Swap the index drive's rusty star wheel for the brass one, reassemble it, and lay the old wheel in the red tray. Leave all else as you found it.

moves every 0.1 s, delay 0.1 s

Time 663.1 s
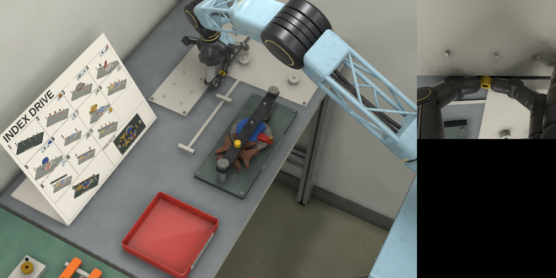C551 R511846595521597509541483590013t500479656i530612668m500515659r470616664e546722501

Ri500497502r500492505
Rt500504499i500493504r500492505
Ri500500499r500497502
Ri500505497r500506496
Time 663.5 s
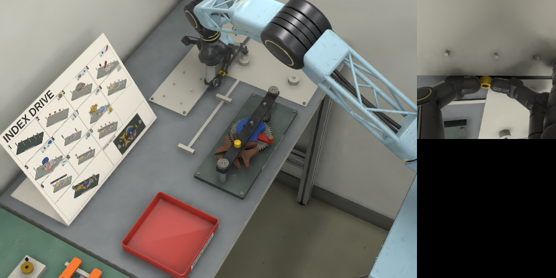C551 R511846595521597509541483589012t500480657i530608670m500515659r470607670e546722501

Ri500506496r500506496
Ri500506496r500506496
Rr500506496
Ri500502498r500506496
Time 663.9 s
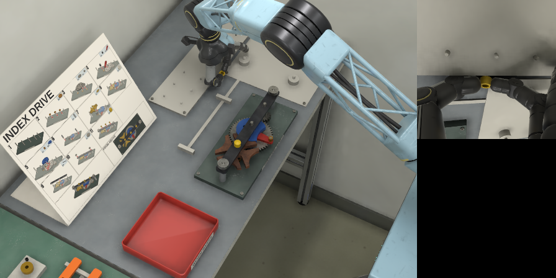C551 R511846595521597509541483589012t500480657i530612667m500515659r470613666e546722501

Ri500502498r500506496
Rr500504496
hold
hold
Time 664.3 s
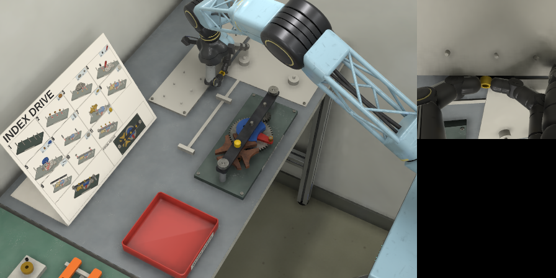C551 R511846595521597509541483589012t500480657i530610669m500515659r470618663e546722501

R500493500
R500486500500499501500
R501481500501493505500
R502482499503485510500
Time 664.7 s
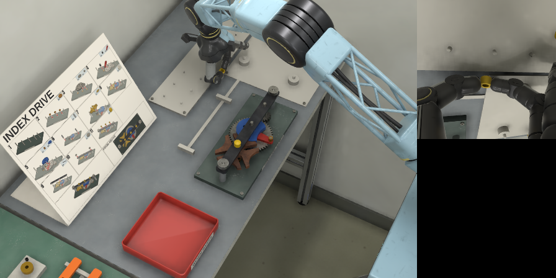C551 R511841595518598511538483591012t500480657i530609669m500515660r470615665e549717500

R502484499503479513500
R501488499503476515500
R500491500502477516500
R499492499500479515500
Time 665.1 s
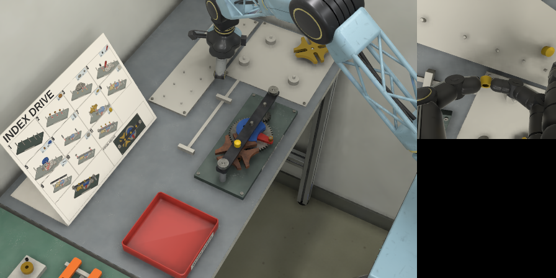C551 R511836595492598517509484598012t500480657i530609669m500515660r470615665e564700503

R497493499499480514500e539483522
R496494499498481514500e533490521
R496495500497481514500e531496523
R496496500496480514500e528503526
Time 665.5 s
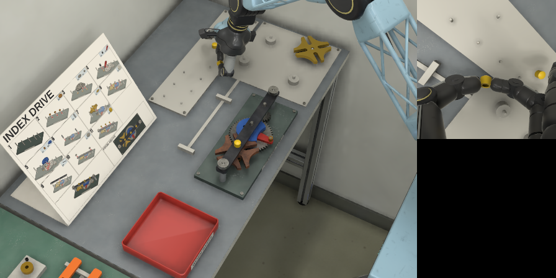C551 R509833594472595511486485598012t500480657i530609669m500515660r470615665e576696509

R494497501495479515500e523508527
R492498501493478515500e521516532
R491499501492476515500e523525540
R490501501490475516500e523535544
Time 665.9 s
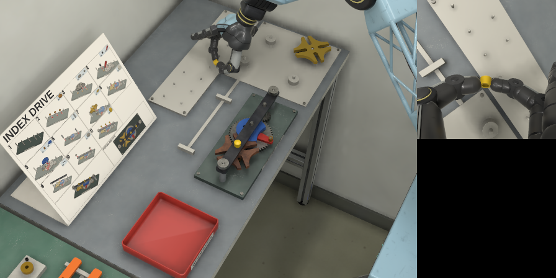C551 R505832594453588492457486589012t500480657i530609669m500515660r470615665e585699520

R490502501488474515500
R491504501488475514500
R492506502488478512500
R494507502488480510500
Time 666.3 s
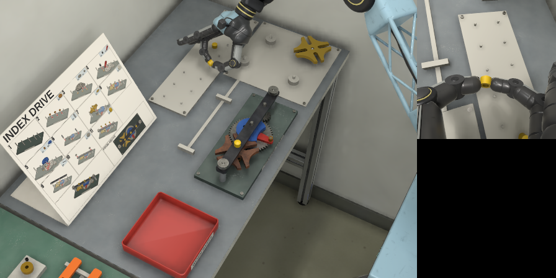C551 R501833593446574460430487570012t500480657i530609669m500515660r470615665e592716537

R494509501489482508500
R496512501490485506500
R497513500492488505500
R499515500495493503500
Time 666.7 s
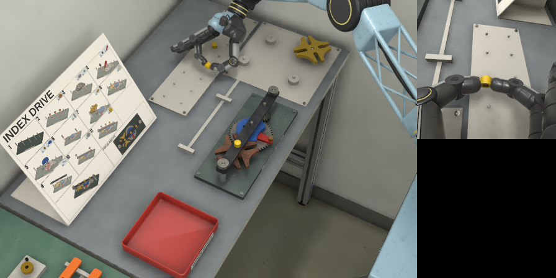C551 R499836594452562438416487552012t500480657i530609669m500515660r470615665e589740548

R499512499
R500506499
hold
hold
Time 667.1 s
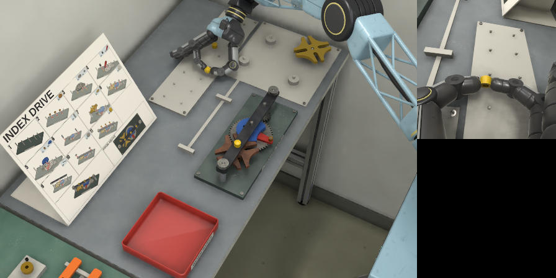C551 R499840593454559434414487549012t500480657i530609669m500515660r470615665e588751551

hold
R500501500
R500503500500500502500
R500504501500500503500
R501505501
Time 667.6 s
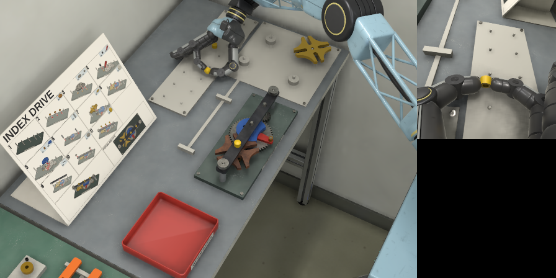C551 R499841594452558434414485549012t500480657i530609669m500515660r470615665e589752551

R501505500
R501505500
R501504501
hold
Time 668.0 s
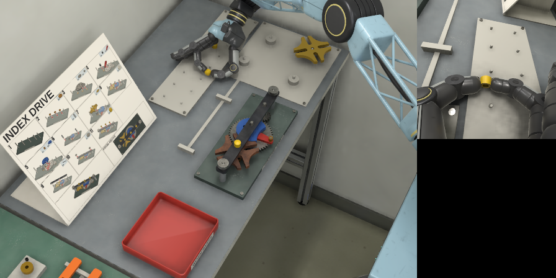C551 R499843594452558434414485549012t500480657i530609669m500515660r470615665e589753552

R500500500i500503498r500502498
Rt500503499
hold
Rr500502498
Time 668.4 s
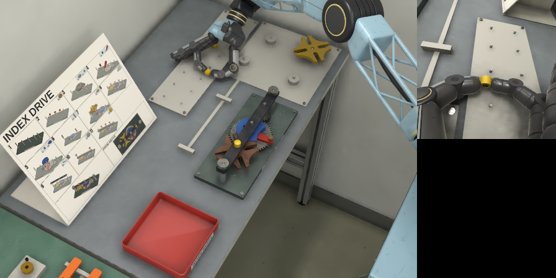C551 R499843594452558434414485549012t500480657i530611668m500515660r470614666e589753552

Ri500502498
hold
Rt500502499i500502499m500495498r500502499
Rt500501500i500502498m500499500r500501500
Rt500499500i500503498m500501500
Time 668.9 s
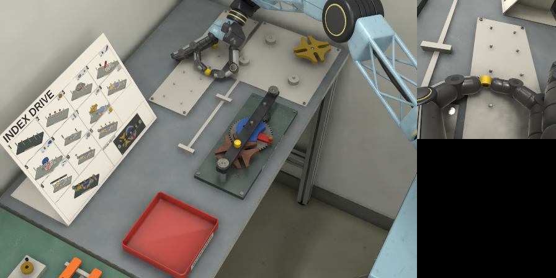C551 R499843594452558434414485549013t500480657i530610669m500516660r470614666e589753552

R500500500499500500500r500498501
Rt500498500i500500501m500500499r500499501
Rt500498500i500499501m500501499
Rt500495500m500504499r500501499
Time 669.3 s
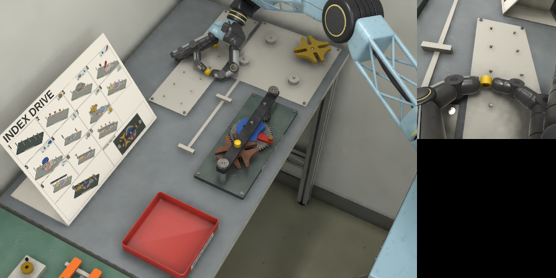C551 R499843594452557434414485549016t500478657i530611668m500517660r470613666e589753552

Rt500490502i500507495m500510500r500503498
Rt500487502i500509493r500509492
Rt500488502r500512490
Rt500490502i500506495r500507494
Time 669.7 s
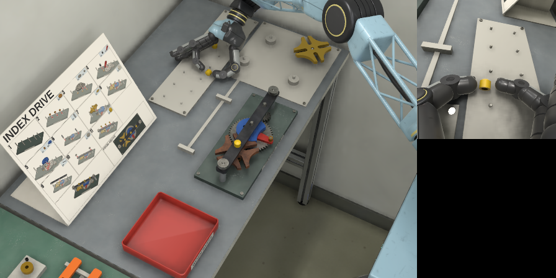C551 R499843594452557434414485549030t500472657i530616664m500525660r470615665e589753552

Ri500505495r500505495
Ri500505495r500503497
Rt500497502i500504496
Rt500498502i500503497
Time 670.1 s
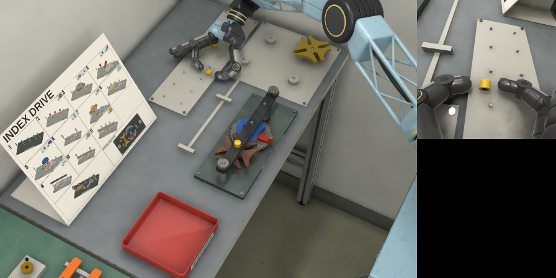C551 R499843594452557434414485549039t500465657i530620661m500527660r470623659e589753552

Rt500499502i500503497
Rt500500502
Ri500503497
Rt500501501i500503497
Rt500501501i500503497
Rt500502501
Ri500505496
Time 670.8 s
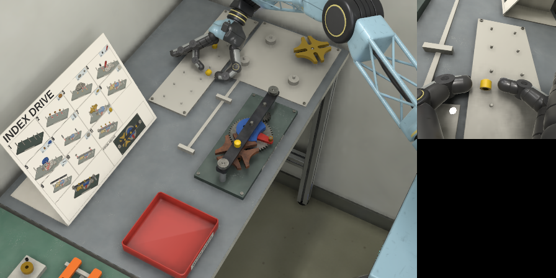C551 R500842594452557433414486549038t500466658i530616665m500527660r470624657e589753552

Rt500502501i500506495
R499501500t500503500i500509492m500498500
R499499500t500501500m500499500
R499496499503501499500t500503499i500504496m500496499r500498502
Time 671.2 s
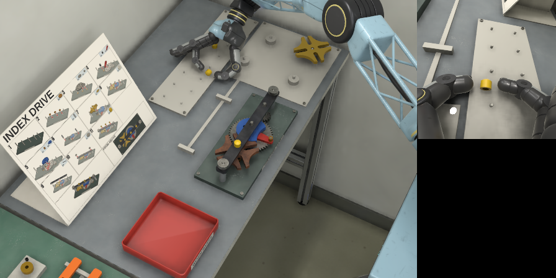C551 R500842594452557433414486549035t500468658i530620661m500527660r470624657e589753552

R499495499509502495500t500505498i500499500m500493497r500493506
R499495499515503491500t500506497i500495504m500491496
R499496499520505487500t500506498i500494504r500492506e491444476
R500497499523506485500t500500501i500510492m500505503r500505495e486441468
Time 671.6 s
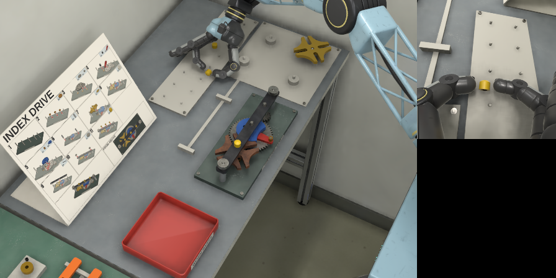C551 R499842594458575449415487551021t500474656i530612667m500518656r470617663e586736545

R500497499526506483500t500499502i500514488
R499499499528507481500e474448454
R499500499529507481500i500508493e477456456
R500500500529506481500e475467457
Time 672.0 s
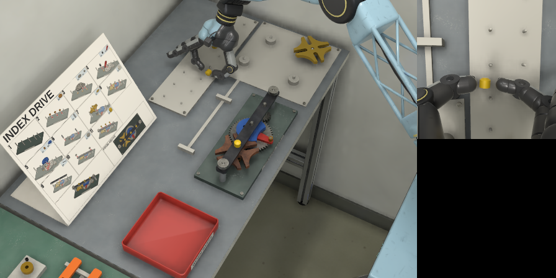C551 R499842594473594480417488554028t500473658i530622660m500525660r470624657e580719532

R499501500528506482500i500503497e470477457
R498502499524506484500i500500499e467487460
R498502499519504487500e470495467
R499504500512502493500
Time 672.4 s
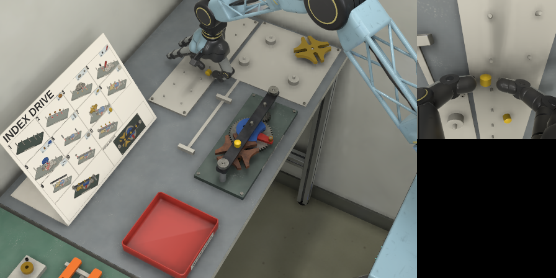C551 R500843595498598520419487557029t500473658i530624657m500525660r470624657e566708513

R499505500i500501500
R500504500
R500504500500500499500
hold
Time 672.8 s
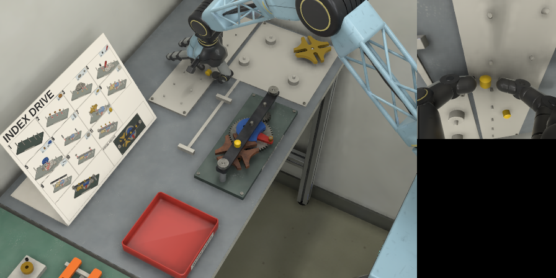C551 R500844595500597524419486557029t500473657i530626656m500525660r470624657e564708511

hold
Rm500499500
Rt500503501m500496500
Rt500504501m500495500
Rm500495500
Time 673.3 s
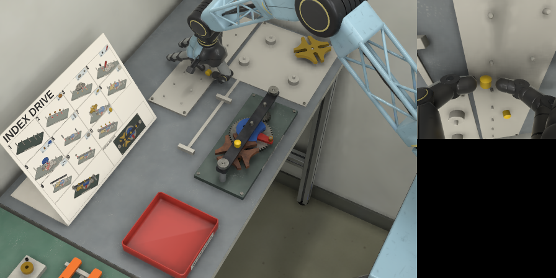C551 R500844595501597523419487557024t500475657i530625657m500522660r470624657e564709511

Rt500503501m500495500
Rt500502501m500495500
Rt500502501m500495500
Rt500503501m500495500
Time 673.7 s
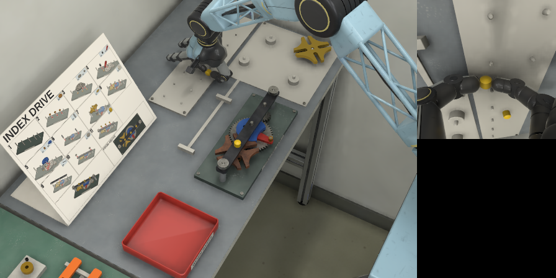C551 R500844595501597524419487557016t500478657i530625657m500517660r470624657e564709511

Rt500503501m500499500
Rt500500499i500499500m500497498r500500501
Rt500502498i500496503m500493496r500498502
Rt500504497i500493506m500490494r500493506
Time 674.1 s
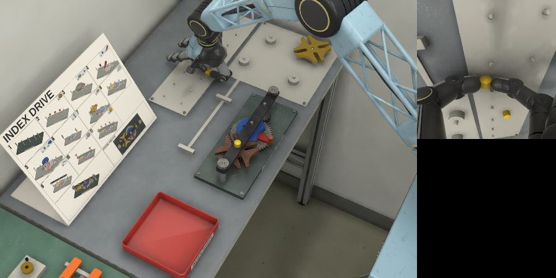C551 R500844595501597524419487557013t500479657i530623659m500516660r470625656e564709511

Rt500504498i500493506r500493506
Rt500505498i500494505m500491496r500492506
Ri500495504r500492506
Ri500496503r500492506
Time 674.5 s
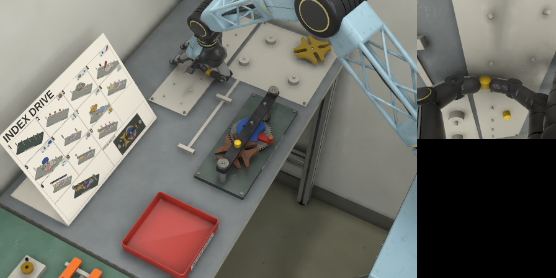C551 R500844595501597524419487557011t500480657i530612667m500513659r470616664e563709511

Ri500497502m500492497r500492505
Ri500498501r500492505
R500500500r500492505
R500498500i500498501r500492505
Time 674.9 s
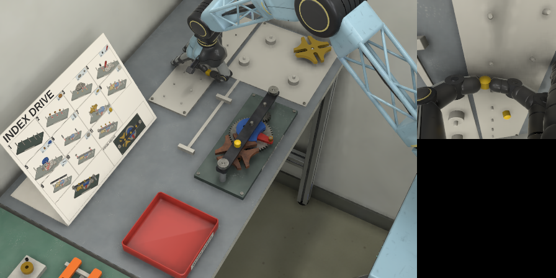C551 R500844595501597524419487557011t500480657i530608670m500514659r470606670e563709511

R500495500499500501500i500496502r500492504
R500492500496499503500
R500491501490497506500i500495503r500496502
R500492501485496510500i500495502r500496501e527502527
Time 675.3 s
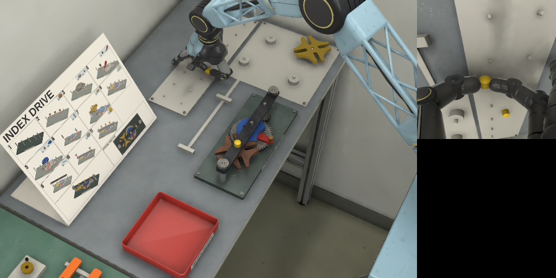C551 R499841595496598517418487556011t500479657i530604672m500513659r470597675e569707515

R500494502479495514500e529509533
R498495501474493517500e530521541
R499498502471493519500i500495502e528532544
R499500502471493520500e527544548
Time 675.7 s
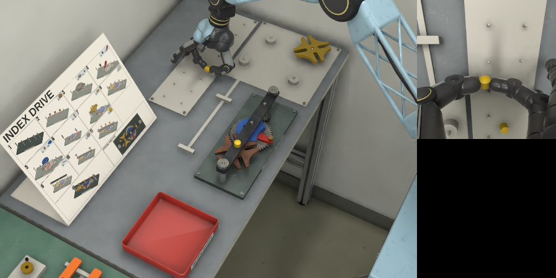C551 R499839595478597487416488554011t500479657i530599674m500513659r470594676e577711525

R498501501472493520500e527553548
R499502502473494519500t500506497m500491496e518559540
R499504502475494518500e508563532
R499505501478494515500e506565527
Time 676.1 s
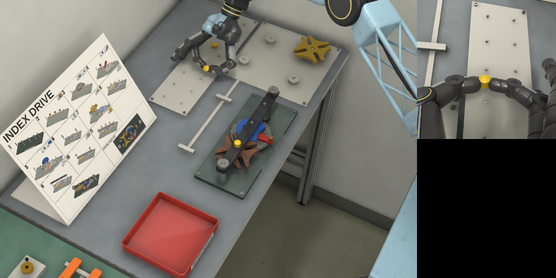C551 R498839595458575450415486550010t500480657i530595676m500513659r470594676e586731543

R500506501482496512500e506558521
R501506501489498507500e505537511
R500505499
hold
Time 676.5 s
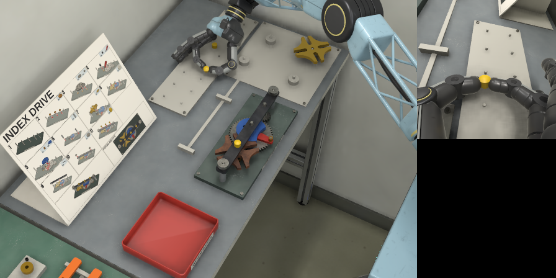C551 R498840595451558434414483549010t500480657i530595676m500513660r470595675e588752551

hold
hold
Ri500507497r500507497
hold
R500502499i500507497r500507497
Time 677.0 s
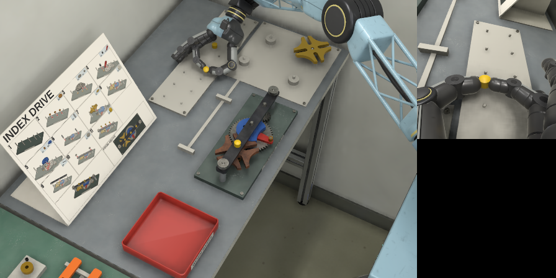C551 R498841595451557434415483549010t500480657i530596676m500513660r470598674e589753552

Ri500507496r500506496
Ri500506496r500506496
Ri500506496r500506496
Ri500506496r500506496
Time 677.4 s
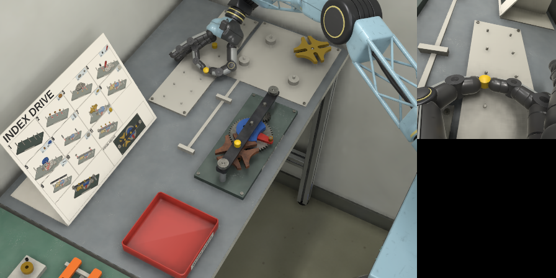C551 R498841595451557434414484549010t500480657i530605671m500513660r470606670e588754552

Ri500506496r500506496
hold
hold
R500501500
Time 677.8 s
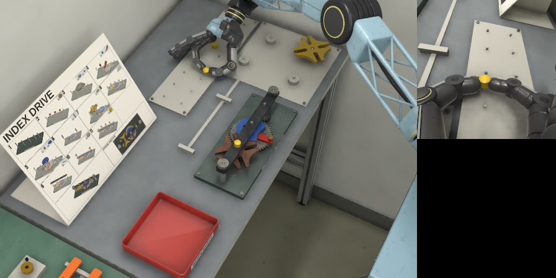C551 R498841595451557434414484549010t500480657i530612666m500513660r470613665e588754552

R500503499
R500504499
R500504500
R500503500
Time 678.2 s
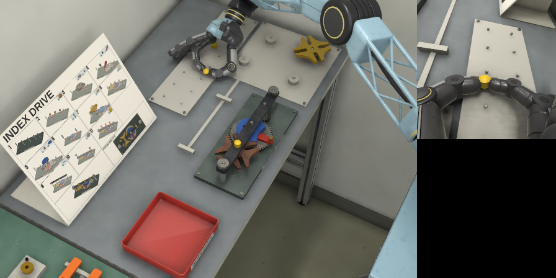C551 R498843595451557434414484549010t500480657i530612666m500513660r470614665e588755552

R500502500
R500500500i500506496r500506496
hold
Ri500506495r500506495
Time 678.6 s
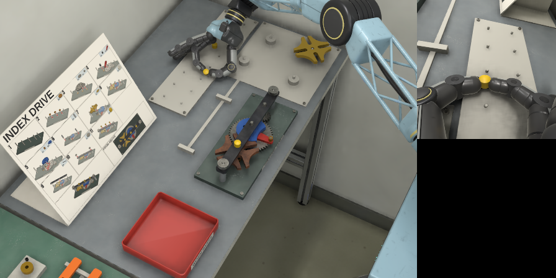C551 R498843595452557434414484549010t500480657i530616664m500513660r470617663e588755552

Ri500506495r500506495
Ri500506495r500505495
Ri500504497r500504496
Rt500504498m500493497r500502498
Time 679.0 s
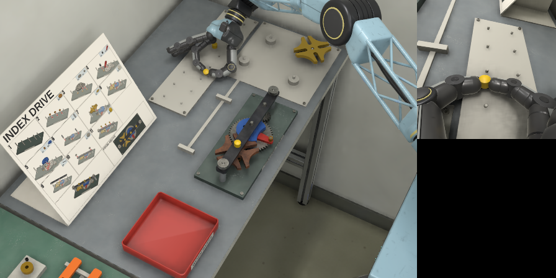C551 R498843595451557434414484549010t500480657i530623658m500513660r470624657e588755552

Rt500501499i500499501m500498499r500499501
Rt500499500i500497502m500500499r500498502
Rm500501500
Rt500499500i500499501
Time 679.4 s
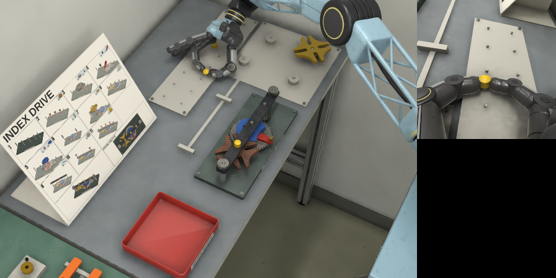C551 R497843595451557434414484549012t500479657i530621660m500514660r470623658e588755552

Rt500499500m500501500
Rt500496500m500503499
Rt500492501i500501499m500509499r500501500
Rt500487501i500502498m500512500r500501499
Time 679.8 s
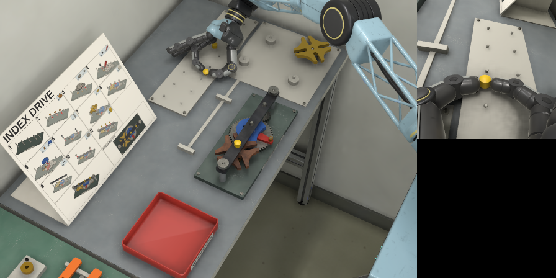C551 R497843595452557434414484549016t500478656i530622660m500516660r470622658e588755552

Rt500486502r500501499
Rt500488502i500502498r500501499
Rt500490502
Ri500501499
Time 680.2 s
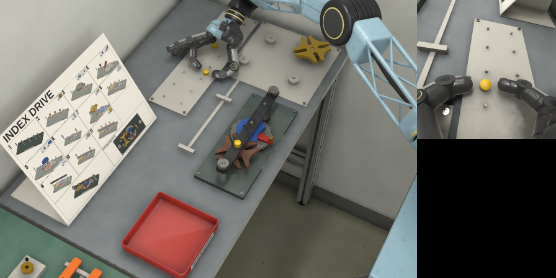C551 R497842595452557434414484549038t500467657i530624658m500527660r470624657e588755552

R500501499500500501500t500495502
Rt500497502
Rt500499502
Rt500500502
R500502500t500501502
Rt500502502
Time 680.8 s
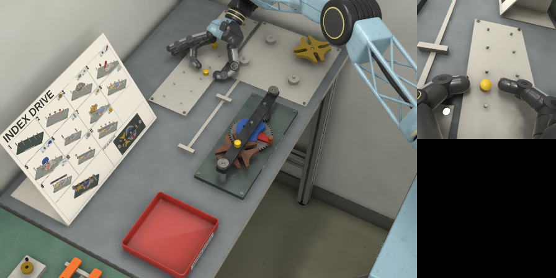C551 R498842595451557433414484549041t500463658i530624657m500528660r470625657e588755552

Rt500502502
Rt500503501
Rt500503501
Rt500503500
Rt500503500
Rt500503500
Rt500503500
hold
Rt500503499
hold
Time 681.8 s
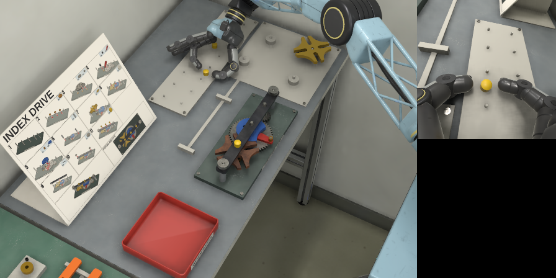C551 R498842595451557433414484549037t500468659i530624657m500528660r470625657e588755552

hold
hold
Rt500499500
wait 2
R500499500t500497500m500501500
R500496499t500497501
R501486497
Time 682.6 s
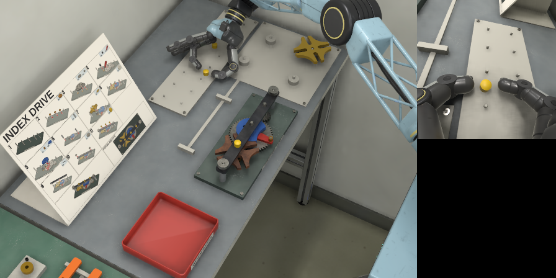C551 R498842595451557433414484549036t500468657i530624657m500528660r470625657e588755552

R502477493500501500500t500500501
R505476487503503498500t500502500e514456494
R507481481505505497500e520445490
R508482479506507497500e525445490
